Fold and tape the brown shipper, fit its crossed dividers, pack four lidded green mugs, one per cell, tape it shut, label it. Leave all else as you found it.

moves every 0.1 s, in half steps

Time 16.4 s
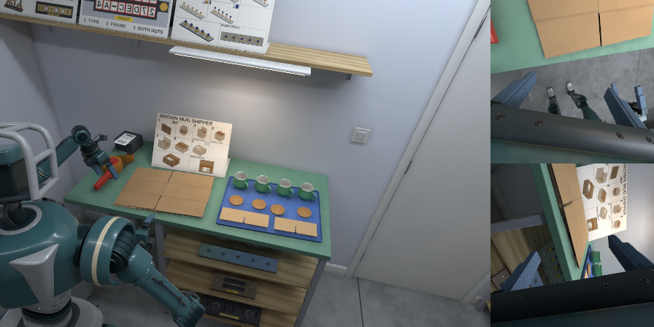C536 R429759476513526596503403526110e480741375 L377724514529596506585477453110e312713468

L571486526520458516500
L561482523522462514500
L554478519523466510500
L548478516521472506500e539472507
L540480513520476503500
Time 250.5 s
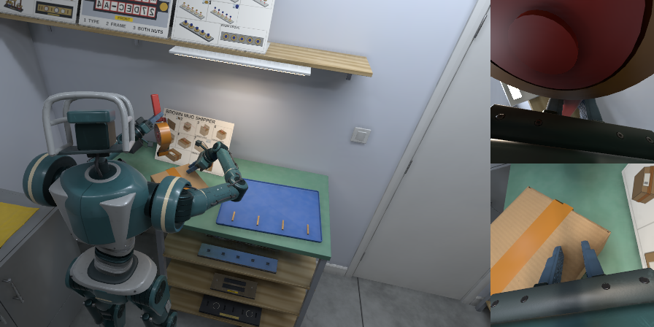C536 R455747564430570510514501599030e512707486 L419686590570462560455542579022e335735506

R521454483493518493500 L479552435487552526500
R544454467488536490500 L480550428489556527500
R565466452484548489500 L482548426493556529500
R574472448482554487500e569460429 L480552428497554530500
R574474446480556486500e561456427 L476554429499554530500
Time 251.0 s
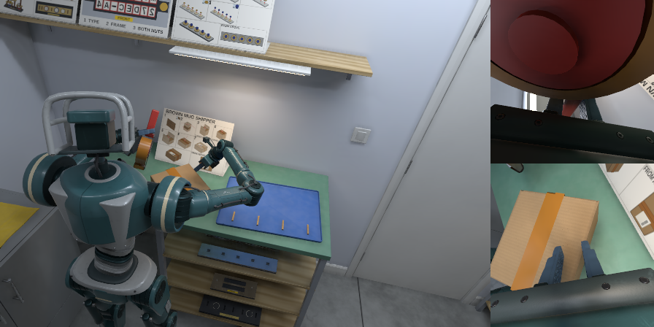C536 R469737554444579524550509586030e527700473 L413700571597487520487540591022e319731502

R574474446480558486500e551458429 L472552428501554529500
R576474444480558486500 L472552428505556529500
R577474442478558486500 L470554426509556530500
R577474442478556486500 L468554428511556528500
R577474442480556486500 L463554431513554529500
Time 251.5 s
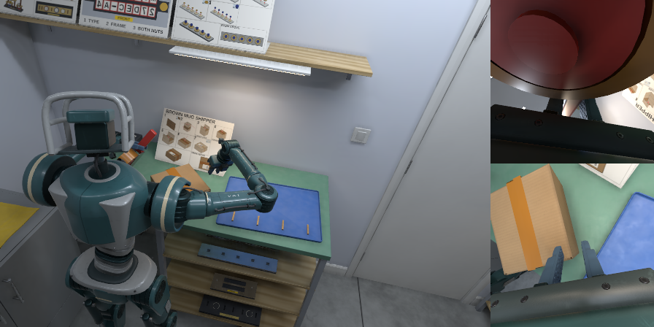C536 R489730539470590532588513547030e537690456 L405714553595513471523534591022e315725505

R579474442480558486500 L456556440516554527500
R577472442480558486500 L447560454518556525500
R577472440480556486500 L439562475521556522500
R575474440480556486500 L434560493523556520500
R566476444482550487500 L432558509527556519500e527448545
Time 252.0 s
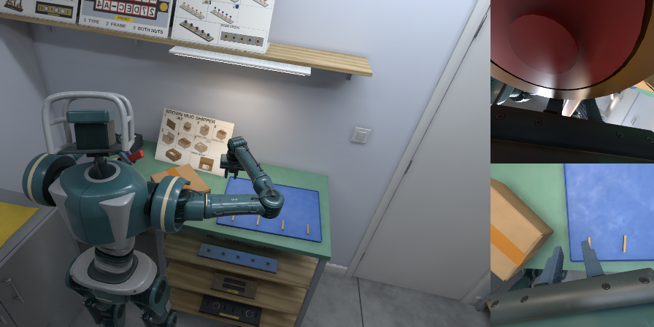C536 R509723523497597525600505495030e541684443 L390730545566539435560526576022e319719512

R554480454484540489500 L432556519528554517500e524432549
R531488475491524494500 L433550525528550515500e521426544
L437546524527548511500e520422540
L436544528529548509500e521424534
R500500500 L432548531531550507500e526440527
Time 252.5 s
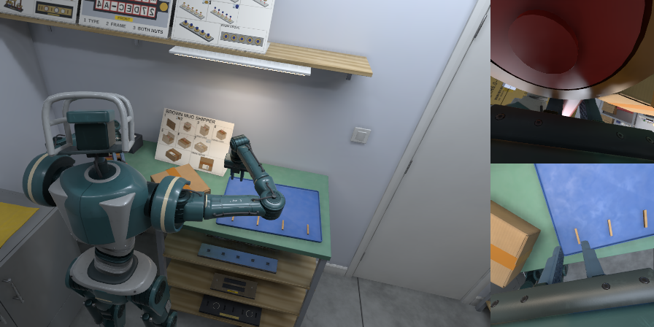C536 R515721519503598519598501480030e541683440 L373743551529560426587516547022e325701523

L429548535532554503500e526462515
L429550535533554499500e515482509
L431550535533554497500e502492502
L435552536532554493500e492496497
L441556535532554489500
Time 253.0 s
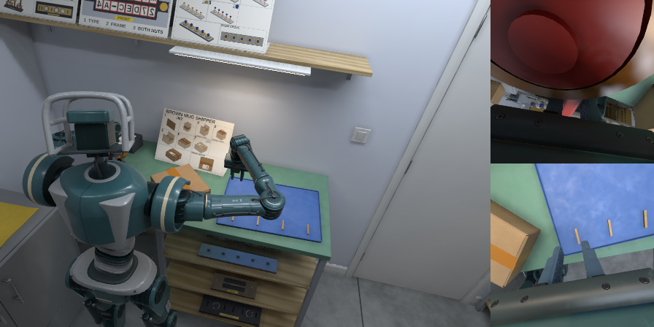C536 R515721519503598519598501480030e541683440 L355756560498579439600505503022e328696526

L450564532531554487500
L466564523524544490500
L484560513515524494500
L495548505507510497500
L500536502
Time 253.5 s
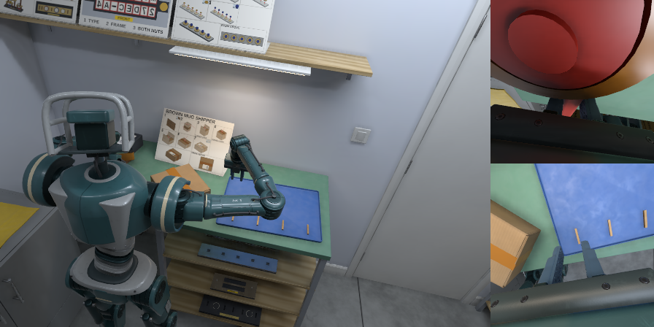C536 R515721519503598519598501480030e541683440 L349771564489586451597499477022e327700524

L502520500
hold
L500500500504500501500
hold
L500498502
